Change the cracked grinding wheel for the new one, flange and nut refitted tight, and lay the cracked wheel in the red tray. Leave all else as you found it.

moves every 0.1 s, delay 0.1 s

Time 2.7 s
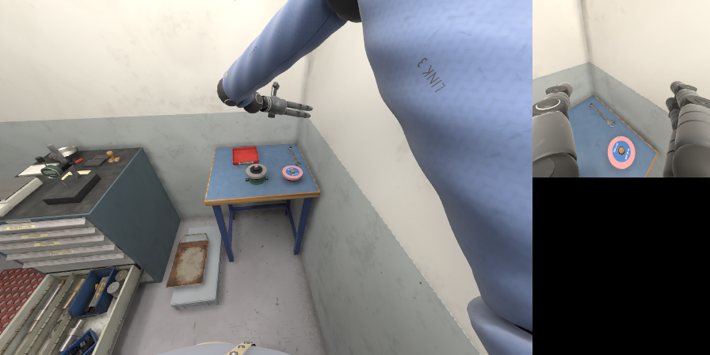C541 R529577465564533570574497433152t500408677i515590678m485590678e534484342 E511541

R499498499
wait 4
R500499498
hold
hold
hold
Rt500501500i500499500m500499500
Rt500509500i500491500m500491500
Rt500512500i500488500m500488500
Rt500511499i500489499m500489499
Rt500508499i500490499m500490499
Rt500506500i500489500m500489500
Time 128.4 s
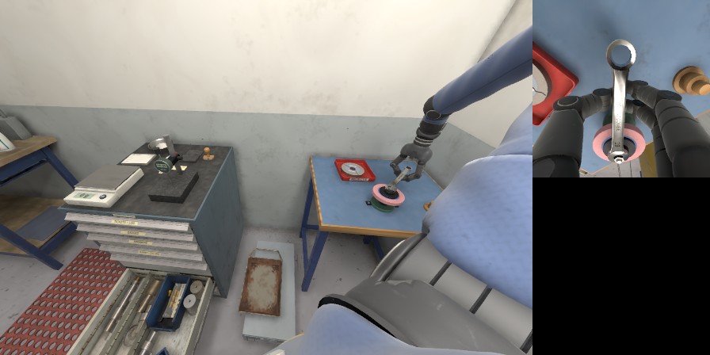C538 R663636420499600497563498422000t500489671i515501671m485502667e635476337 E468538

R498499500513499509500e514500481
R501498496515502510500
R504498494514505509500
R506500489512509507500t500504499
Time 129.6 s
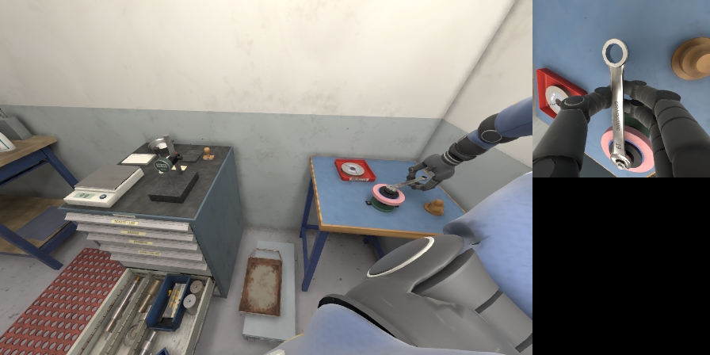C538 R670636408492594533522534409000t500485680i515499669m485500667e653475303 E468538

R504499474500517500500t500510499i500499500m500494499
R503500473500517500500t500511499i500498499m500492498
R501499473499518500500
R500499472499518500500
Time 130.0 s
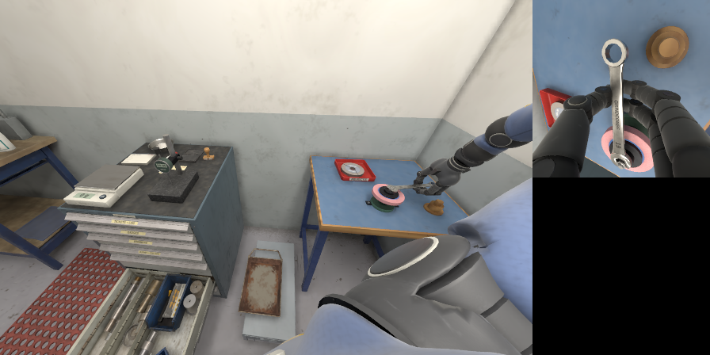C538 R672636400500594535499535406000t500483683i515499670m485499670e653472297 E468538

R498500473499517500500i500498498
R496500472500517500500t500513498i500497497m500492497
R495499473500517500500t500513499i500495496m500492498
R494499476499515500500t500513499i500494495
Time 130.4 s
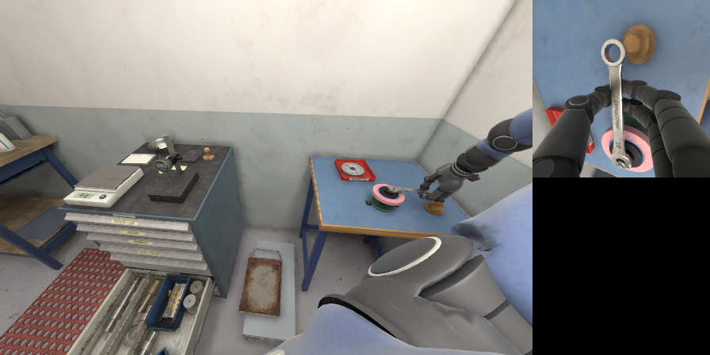C538 R671636391508594534477535409000t500480685i515500670m485499671e652469292 E468538

R495500480499511500500t500514498i500492493m500492498
R496501484499507500500t500517497i500491492m500492498
hold
hold
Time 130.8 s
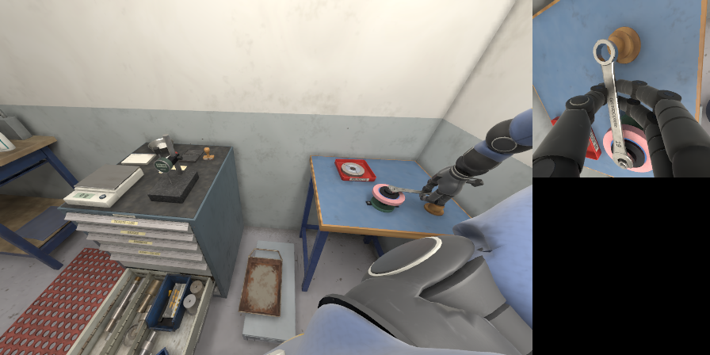C538 R670635387513594532465535413006t500469689i515499669m485496674e651467289 E468538

hold
R498500488497498501500
R497499485495496501500
R496498482493493502500
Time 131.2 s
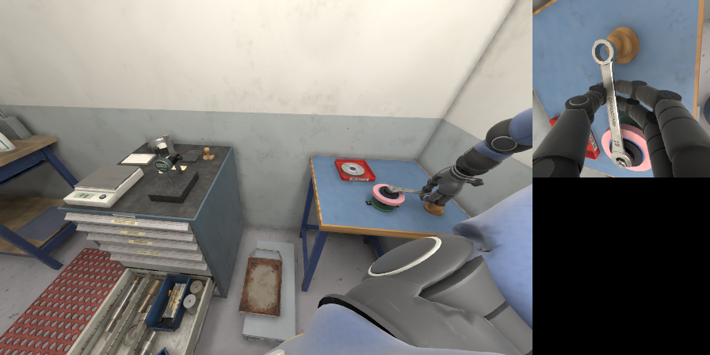C538 R670635387512594531467533412008t500466689i515499668m485496674e651467290 E468538

R495498480492491503500
R494498480493492503500i500502504m500494497
R494499481495494502500m500493498
R494500483497497501500i500506506
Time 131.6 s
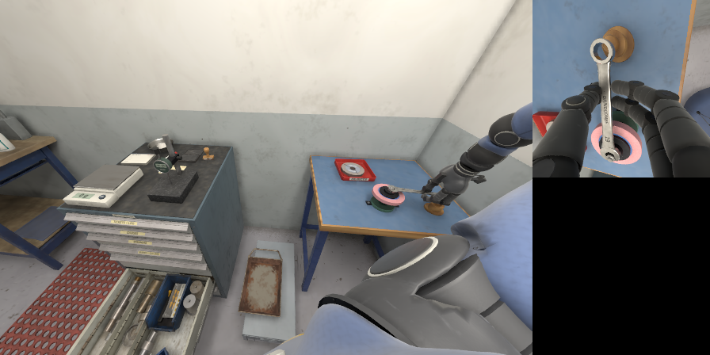C538 R669634383506597524476524406016t500456689i515495667m485493673e648465291 E468538

Ri500502502
Ri500500499
hold
Ri500498497m500510500
Ri500498498
Rm500510500
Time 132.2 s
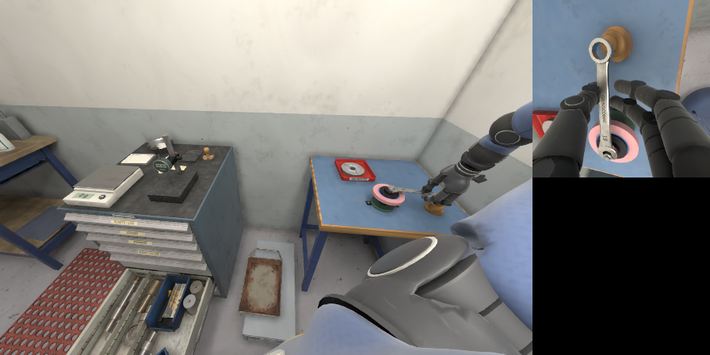C538 R669634383506597522477523405019t500453689i515498668m485492673e647464291 E468538

Rm500505498
Rm500499496
Rm500495495
hold
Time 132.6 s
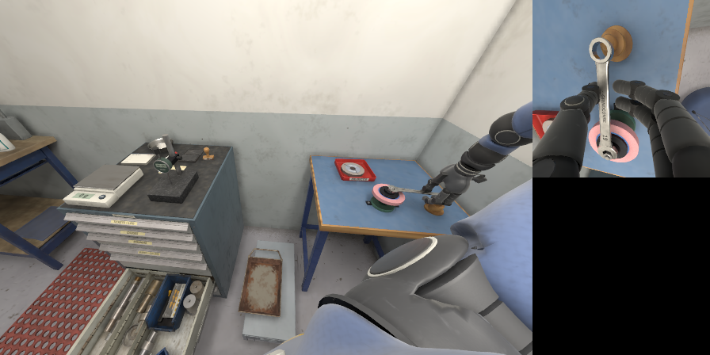C538 R669634383506597522477523405023t500453689i515496667m485501671e647464291 E468538

hold
hold
hold
R496499488497498501500
R497497490495496501500
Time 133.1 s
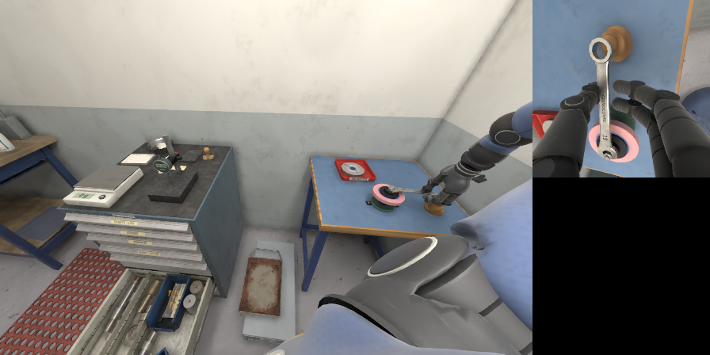C538 R669634383506597522477523405021t500453689i515496667m485496667e647464291 E468538

R497496493495496501500
R498497497496496501500
R500498500497496501500
R500499503499496500500
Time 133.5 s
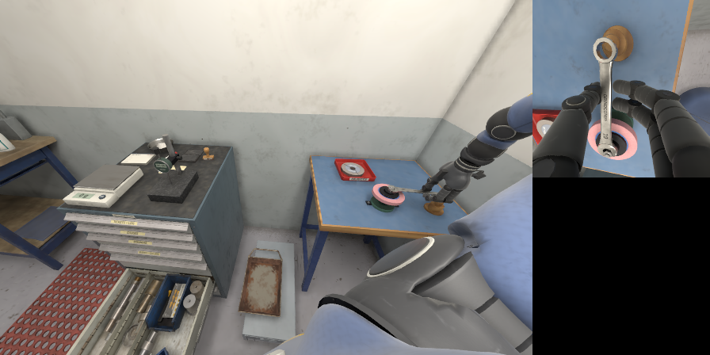C538 R670633384504598517481517403015t500459689i515496667m485496667e646464295 E468538

R500499505500496500500
R500499506500496500500i500495498m500495498
R500499504i500490496m500491496
Ri500485493m500486493
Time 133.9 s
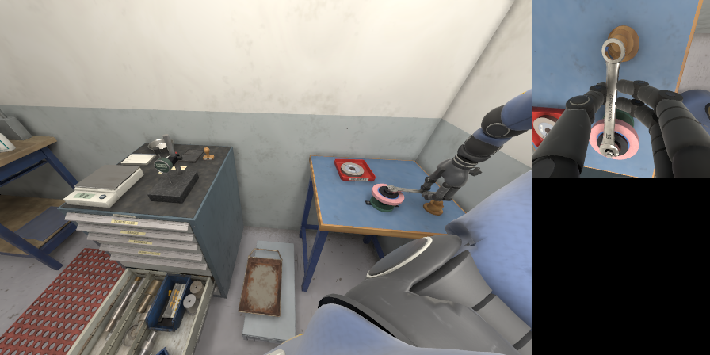C538 R670633388502599516486516402012t500468689i515502670m485501669e646465300 E468538

Ri500484491m500484491
Ri500483490
R500498499
R504497501
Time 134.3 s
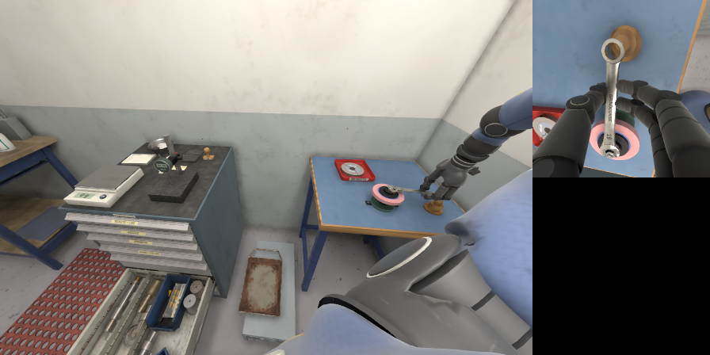C538 R671633388502599516487516402011t500467689i515501669m485501669e646465300 E468538

R510497503
R514497503
R515495501
R513487500
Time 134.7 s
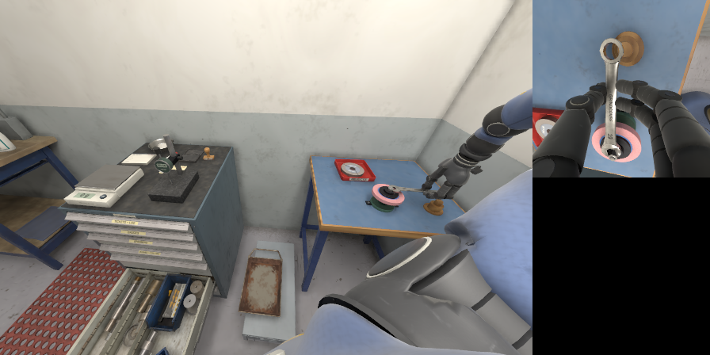C538 R674633390502599516487516402011t500467689i515500669m485501669e647466301 E468538

R509478499
R504476498
R502479498
R501488499
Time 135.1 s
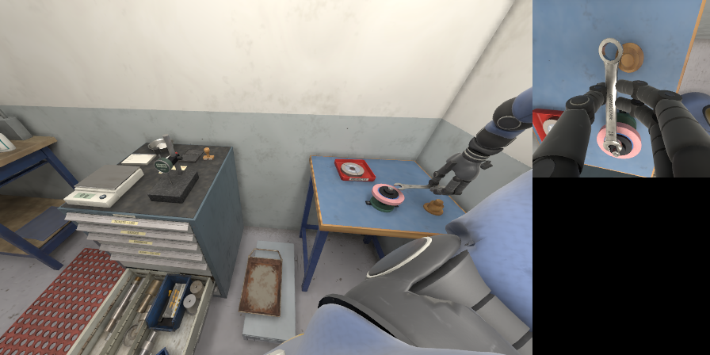C538 R678626390502599516487516402011t500467689i515500669m485501669e645463298 E468538

hold
hold
R500498499
R500496499
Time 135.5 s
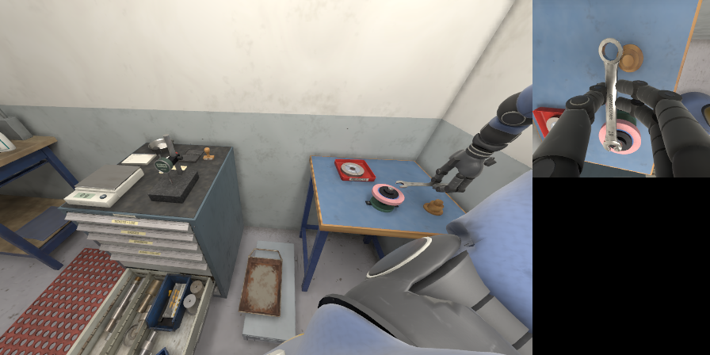C538 R679624390502599516487516402011t500467689i515500669m485501669e644462298 E468538

R501493503500497500500
R503491508500493500500
R507493518499487499500
R511496526499482498500
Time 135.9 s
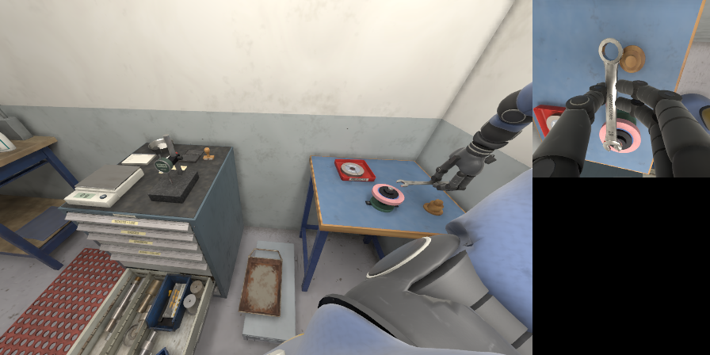C538 R680622392502599516492516402011t500467689i515500669m485501669e643462299 E468538

R514498534498477498500
R517498537498474497500
R517498539499472497500
R516497538499472498500
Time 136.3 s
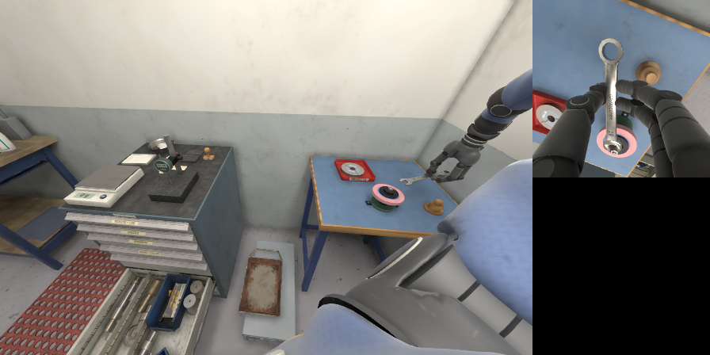C538 R685622405500599513523512404011t500467689i515500669m485501669e641465313 E468538

R516497538499472498500
R517497538499472498500
R517498539499471498500
R517498539500472498500
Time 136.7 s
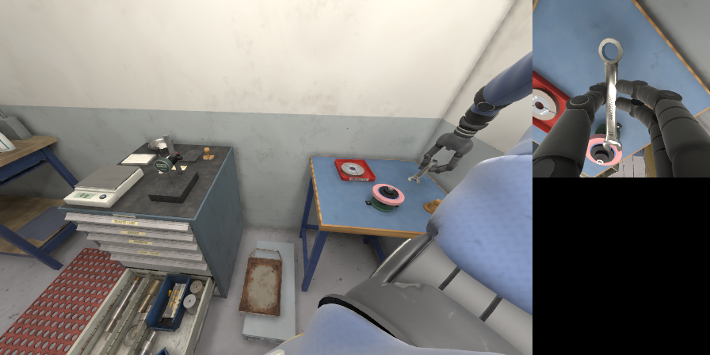C538 R693622421499600510560509421011t500467689i515500669m485501669e637472330 E468538

R517498538500472499500
R517497539500472499500
R518498539500472499500
R517500538500472499500
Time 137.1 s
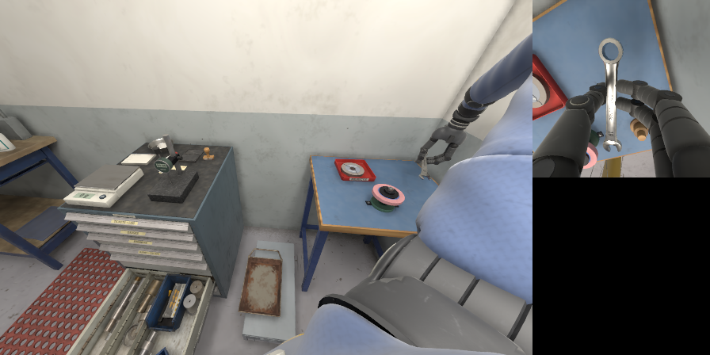C538 R700622438497600507587506451011t500467689i515500669m485501669e633483345 E468538

R516510534500475500500
R515519529500478500500e511562527
R514530519501485500500e514560519
R510536509501492500500e513553513
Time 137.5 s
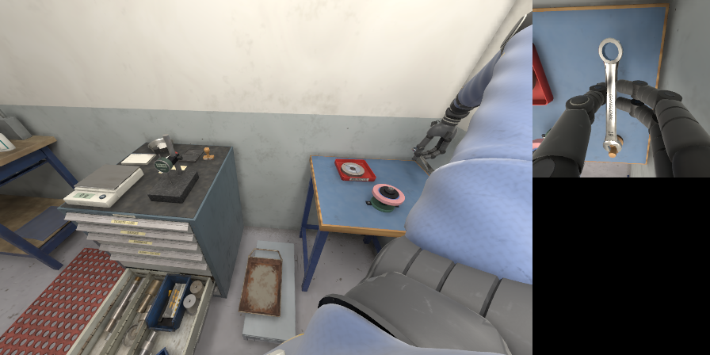C538 R707626453495600504599506486011t500467689i515500669m485501669e634502358 E468538

R506539500e511546509
R503536498e510542508
R501528497e507534505
R500520498
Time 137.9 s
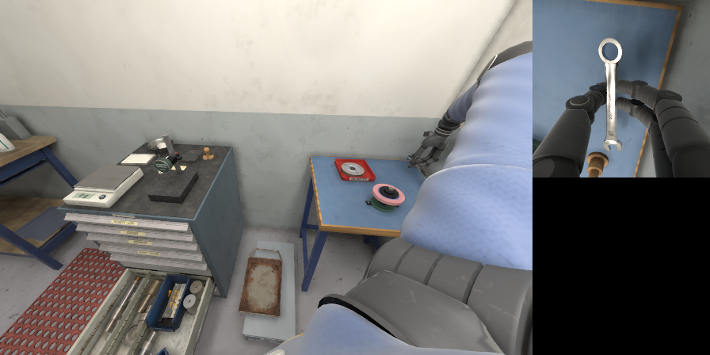C538 R710642455494600504600506494011t500467689i515500669m485501669e637517362 E468538

R499512498
R498509497
R498505498
hold
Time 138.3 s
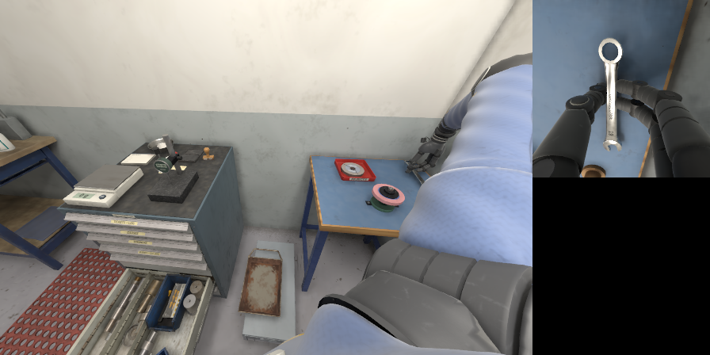C538 R711650455495600504600506493011t500467689i515500669m485501669e638522362 E468538

hold
Rt500511498i500508506m500508506
Rt500483498i500519508m500520508
R498500498500500499500t500490498i500520508m500520508
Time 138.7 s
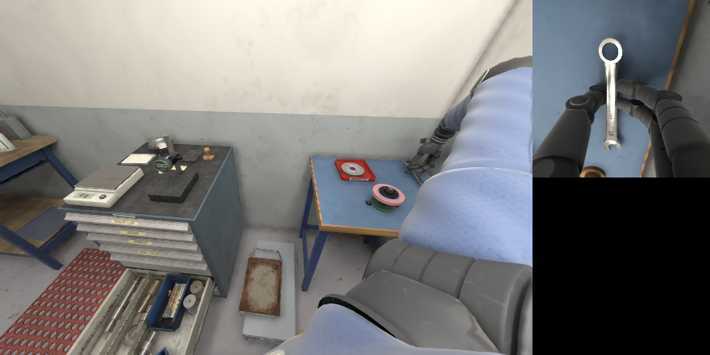C538 R711650456494600504600506493012t500467689i515502670m485502671e639523363 E468538

Rt500490497i500521506m500520506
Rt500490496i500507502m500507502
Rt500490496i500499500m500499499
Rt500491495i500495499m500495498
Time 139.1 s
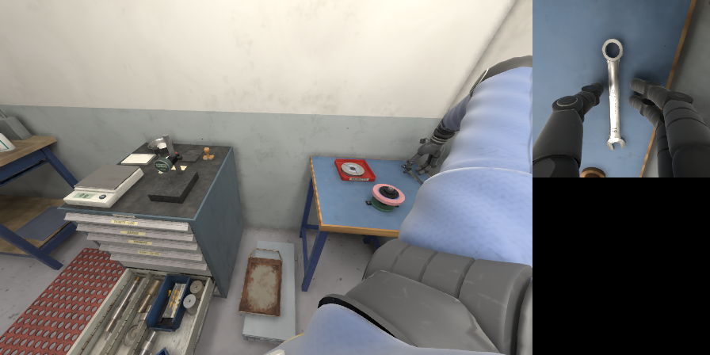C538 R711651455495600504600506493046t500456685i515524679m485525680e638523363 E468538

Rt500495495i500496499m500495499
Rt500502496
Rt500507496i500498500
hold
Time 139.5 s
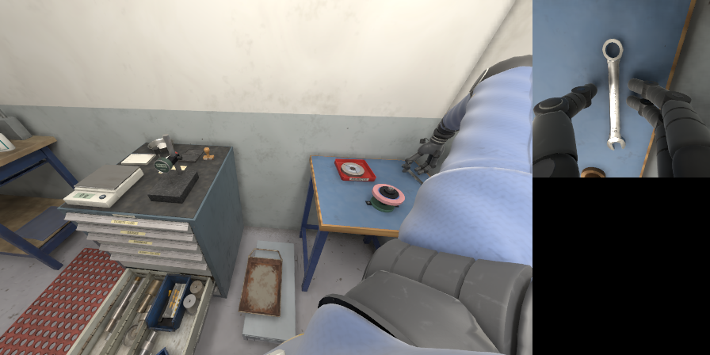C538 R711651455495600504600505493048t500449680i515520678m485519678e638522363 E468538

hold
hold
hold
R498497498t500501500
hold
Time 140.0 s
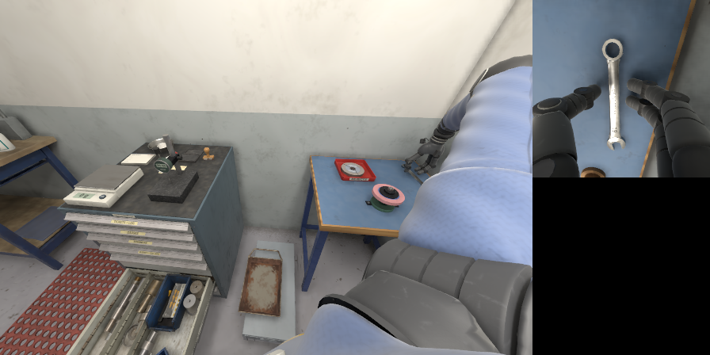C538 R711651455495600504600505493041t500455677i515518678m485519678e638522363 E468538

R497497498
hold
hold
R499498498
